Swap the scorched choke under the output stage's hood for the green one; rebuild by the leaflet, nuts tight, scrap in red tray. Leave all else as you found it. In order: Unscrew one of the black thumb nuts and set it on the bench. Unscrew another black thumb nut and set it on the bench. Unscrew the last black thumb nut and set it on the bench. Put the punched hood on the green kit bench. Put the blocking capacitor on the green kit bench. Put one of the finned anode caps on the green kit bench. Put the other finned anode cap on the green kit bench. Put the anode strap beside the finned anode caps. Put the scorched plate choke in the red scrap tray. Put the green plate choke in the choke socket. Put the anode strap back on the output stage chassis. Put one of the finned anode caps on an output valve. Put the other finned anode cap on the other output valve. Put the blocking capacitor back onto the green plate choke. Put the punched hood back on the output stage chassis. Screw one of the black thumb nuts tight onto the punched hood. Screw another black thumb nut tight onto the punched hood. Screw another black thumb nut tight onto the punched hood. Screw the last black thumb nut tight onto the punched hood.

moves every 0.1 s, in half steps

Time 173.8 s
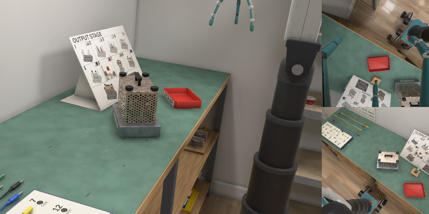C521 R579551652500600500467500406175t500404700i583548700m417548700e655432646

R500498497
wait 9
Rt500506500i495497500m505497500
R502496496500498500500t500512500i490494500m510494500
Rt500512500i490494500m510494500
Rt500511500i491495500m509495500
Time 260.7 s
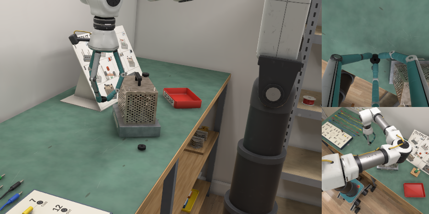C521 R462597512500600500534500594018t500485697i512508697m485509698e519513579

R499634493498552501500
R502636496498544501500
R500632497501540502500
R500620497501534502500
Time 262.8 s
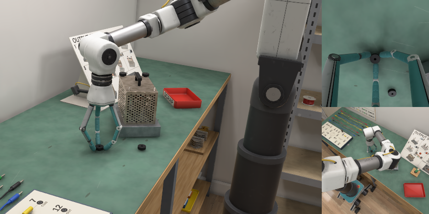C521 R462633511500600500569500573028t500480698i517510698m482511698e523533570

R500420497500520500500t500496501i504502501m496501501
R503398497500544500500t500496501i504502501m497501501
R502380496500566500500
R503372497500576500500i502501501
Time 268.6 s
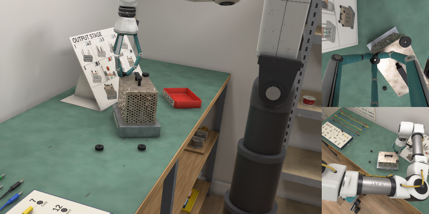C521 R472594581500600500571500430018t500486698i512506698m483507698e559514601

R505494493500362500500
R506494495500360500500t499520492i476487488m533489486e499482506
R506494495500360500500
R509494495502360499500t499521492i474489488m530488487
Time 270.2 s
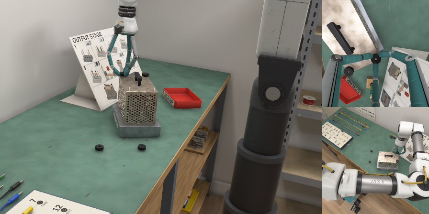C521 R472594580500600500422500562018t500486697i515507699m485509699e558508603

R506494501502404499500t500505499i492497498m507495498
R506496501502448499500t500499500i501499500m501501500
Rt500498500i502499500m500501500
R504496502500496500500t500498499i502500499m500501499
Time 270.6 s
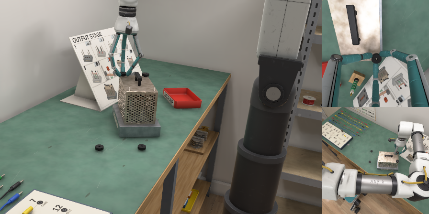C521 R473593581500600500406500534023t500485698i518508700m484510699e558507603

Rt500498499i501500499m498501499
R503498497500500500500t500494500i504502499m495503500
R502498496t500493502i504504500m494503501
Rt500493502i504504500
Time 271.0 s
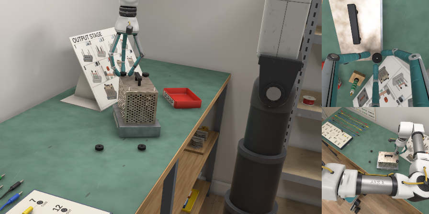C521 R473594581500600500406500534035t500478698i522511699m479513699e558507603

Ri501503501
Rt500497500m499500500
R499498496t500498500i499500500
Rt500499501
hold
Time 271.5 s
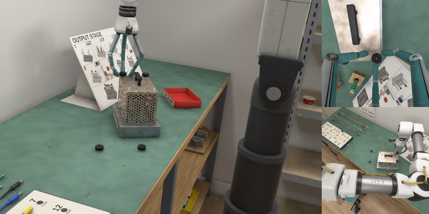C521 R473594581500600500406500534039t500474699i522513699m478513699e558507603

hold
hold
R502498496500544500500
R502498496500590500500
R502498496500624500500e503502500
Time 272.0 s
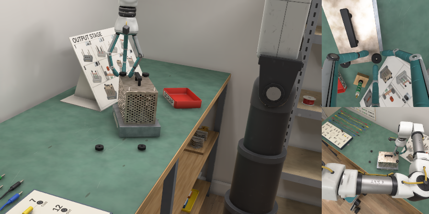C521 R473594580500600500415500552038t500474700i522513699m478513699e558508603

R500496497501636502500
R500496497501638502500
R500496497500638500500
R502496496500638500500
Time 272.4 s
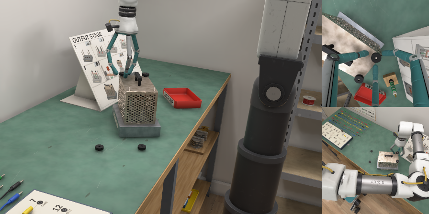C521 R473594580500600500478500597039t500474700i522513699m478513699e558508602

R502496496500638500500
R502498496500640500500
R502498496500640500500
R500498497501640502500
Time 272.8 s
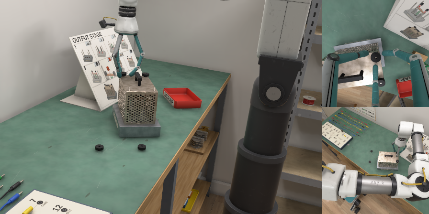C521 R473594580500600500555500583039t500474700i522513699m478513699e558510602

R500496497501638502500
R502498496500638500500
R502496496500638500500
R502498496500640500500
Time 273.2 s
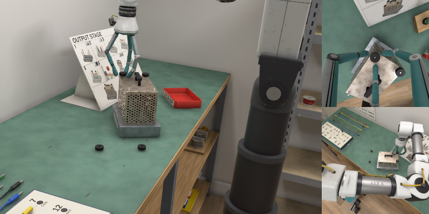C521 R473594580500600500598500518039t500474700i522513699m478513699e559512602

R500498497502640499500e502504499
R503498497502638499500
R502496499500638500500
R500496497501638502500
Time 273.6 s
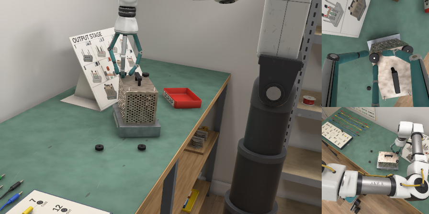C521 R473594580500600500581500441039t500474700i522513699m478513699e559513601

R500496497501640502500
R502498496500640500500
R502496496500640500500t500504500i498499500m502498500
R502498496500638500500t500504499i497498499m503498499
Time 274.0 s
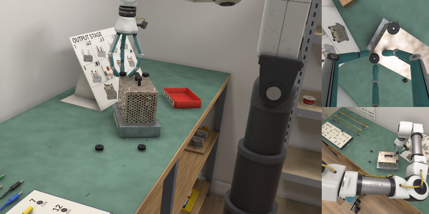C521 R472594580500600500512500401038t500475700i522513699m478513699e559515601

R502498496500638500500t500510497i488493497m511493497
R502498496500638500500t500501500i499500500m501500500
R500496497500632500500t500506499i494497499m506496499
R503496497500596500500t500510497i490494496m512491495
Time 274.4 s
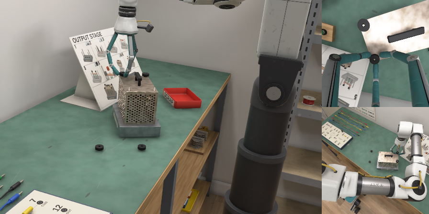C521 R472594580500600500437500422026t500481699i516510698m483511699e559517600

R502496499500554500500t500519493i478487491m523485490
Rt500511496i490494496m514488494
Rt500511497i489494496m515485494
Rt500509498i491496497m511486495
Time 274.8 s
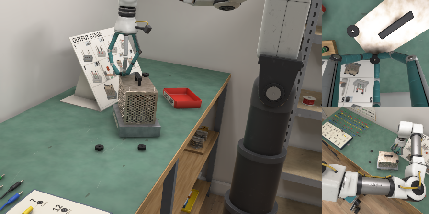C521 R472594580500600500421500439019t500484697i512506697m486513698e559518600

Rt500511497i488495496m513484494
Rt500513495i486494494m516482492
Rt500516494i483492493m518481491
R503496497500476500500
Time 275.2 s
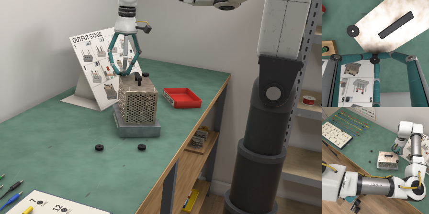C521 R472594580500600500421500439019t500484697i511506696m486512698e559518600

R502496499500432500500t500515495m518480491
R502496499500392500500i484493494
R502496499500370500500
R502496499500364500500
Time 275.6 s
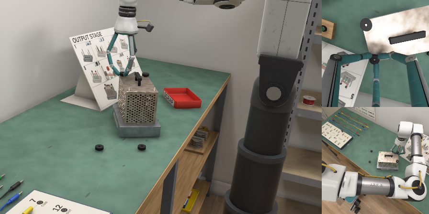C521 R473594580500600500460500408018t500484698i510507696m485511698e559517600

R500496497500362500500e498480507
R499496496501362502500
R499496496501360502500t500513496i490495496m516484492
R498496494500360500500t500515495i488493495m518483491
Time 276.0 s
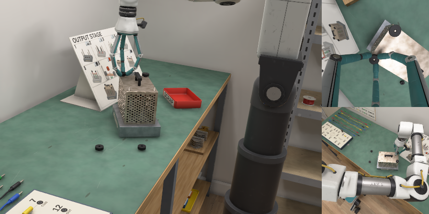C521 R473594581500600500538500407019t500483698i510507696m485510698e559514601

R498496494500360500500t500516494i487493494m520482490
R499496493500360500500t500517494
R500496490500360500500i486494494m519482491
R500496490500360500500
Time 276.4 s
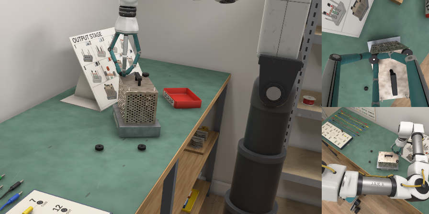C521 R473594581500600501593500464019t500483698i510506696m485510698e559512602

R501496489499360498500
R503496487499360498500
R503496487499360498500
R506496488499360498500
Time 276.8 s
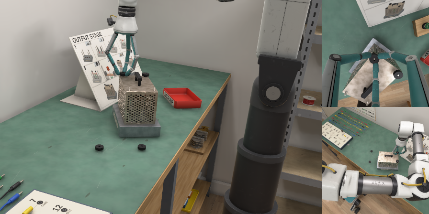C521 R472594581500600500590500543019t500483698i511508697m486508698e558511602

R505496491500362500500i484490494m517484492
R505496491500362500500
R505496491499360498500
R505496491499360498500i484488493m517486492
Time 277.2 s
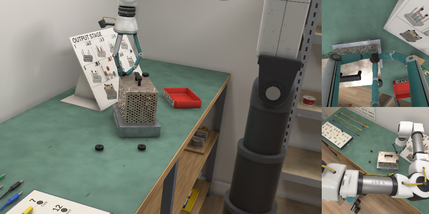C521 R472593581499600501532500595019t500483698i512509697m486508698e558509602

R507496492499360498500
R508496491499360498500t500516495i484487493
R509496492499360498500
R508496494500360497500i484486492m518486491
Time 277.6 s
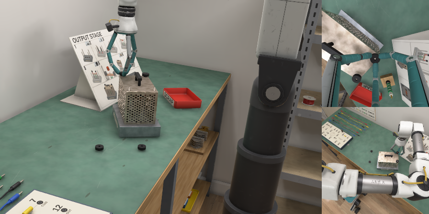C521 R472593580500600500453500588019t500484698i512509697m486509698e558508602

R508496494502362499500e500488503
R508496494500384500500t500507498i492492497m509492496e500488503
R507496497500426500500t500499500i500500501m500499500
Ri501501500m499500500
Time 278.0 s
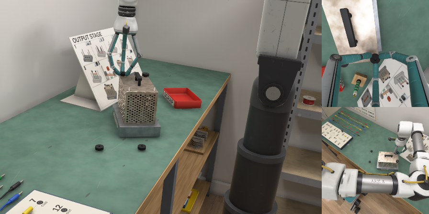C521 R472593580499600500408499538020t500484698i512510698m485510698e558506603

Rt500498500i502500500m499500500
R505498496t500498500i502500499m499500499
Rt500497500i502499500m498500500
Rt500497500i503500500m497501500
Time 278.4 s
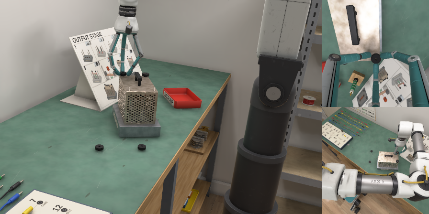C521 R472593580499600500406499534026t500481698i515512698m483511698e558506603

hold
hold
Rt500499500i502500500
R500498497500524500500t500497501i503501501m498501501
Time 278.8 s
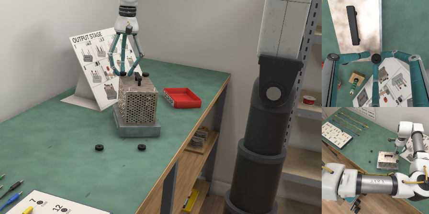C521 R473593580500600500406500535031t500479698i518512698m481512698e558506603

R502498496500566500500t500496501i504501501m497501501
R502498496500606500500
R502496496500628500500t500498501i502500501
R500498497500636500500i502500501
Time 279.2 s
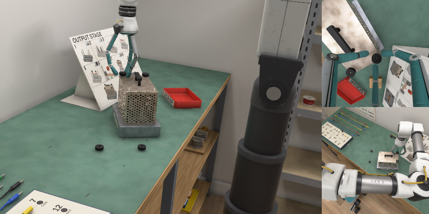C521 R473593580500600500441500581038t500475699i522513699m478513699e558507603

R502498499500638500500
R502498499500640500500
R503496497500640500500
R502496496501640502500
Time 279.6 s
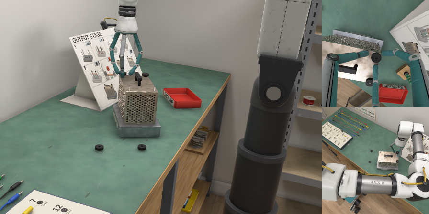C521 R473593580500600500518500598038t500474699i522513700m478513699e558509602

R502498496500638500500
R500498497500638500500
R500498497500638500500
R500498497502638499500
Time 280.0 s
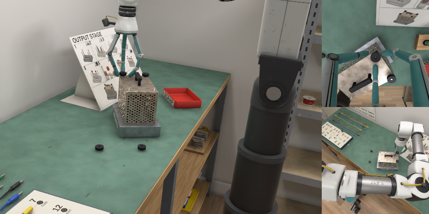C521 R473593580500600500584500555038t500474699i522513700m478513699e558511602

R500496497503640500500e502504499
R502496496503640500500
R503496497501640502500
R503498497500638500500
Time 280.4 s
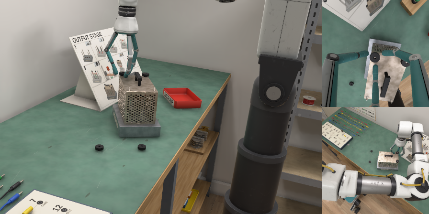C521 R472593580500600500597500477038t500474699i522513700m478513699e558512602

R502498499500638500500
R500498497500638500500
R500496497501640502500
R502498496500640500500
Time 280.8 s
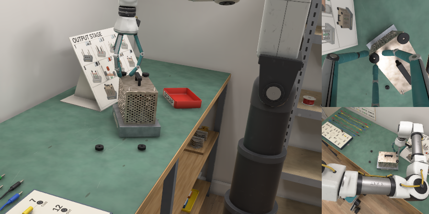C521 R472593580500600500550500414038t500474699i522513700m478513699e559514601

R502496496500638500500
R502498496500638500500t500501500i498499500m501499500
R500498497500638500500t500506498i491495497m507495498e502506499
R500498497500638500500t500502500i498499500m501499500
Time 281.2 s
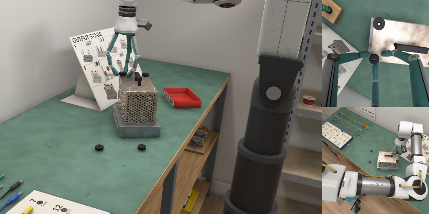C521 R473593580500600500473500404029t500478698i518510698m482510698e559516600

R500496497500640500500t500504499i495497499m505497499
R500496497500616500500t500508498i490495497m510495497
R502498496500574500500t500516495i480489492m520489493
R503498497t500518494i478488491m523486491
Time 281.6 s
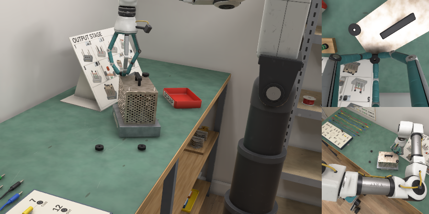C521 R472593580500600500423500437019t500484697i513506697m485510698e559517600

Rt500508498i488494496m514490495
hold
Ri487496496m513489495
Rt500510497i484494494m516487493
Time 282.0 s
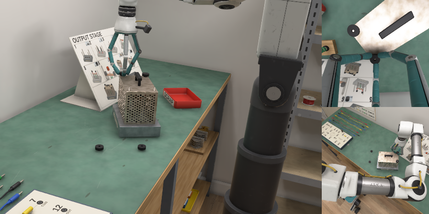C521 R472593580500600500421500438019t500484697i513506697m485510698e559517600

Rt500512496i482493493m518486492
R503496497502494499500t500514496i479491492m521484491
R503496497502456499500
R503496497500412500500t500513496
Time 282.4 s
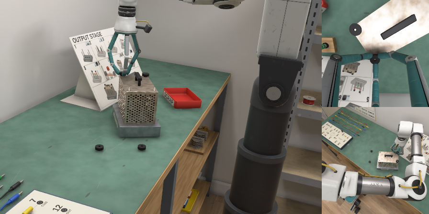C521 R472593580500600500430500429018t500485697i511507697m484509698e559517600

R503496497500380500500m523485490
R502498499500366500500t500507498i489495496m516491494
R500498497500362500500t500508497i488494495m518490493
R500496497500362500500t500511497i486493495m521489492
